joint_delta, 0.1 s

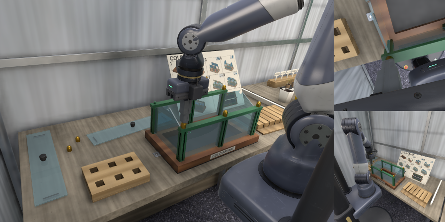R joints -40 11 109 0 60 40, 300 205 187, 0 1 -100, 0 -100 -1, 0. Torso joints 535. Base. Camera -154 569 504, 74 -49 -46, -53 -85 6

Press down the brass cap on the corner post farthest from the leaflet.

R500496498500510500500 T499 B500500500
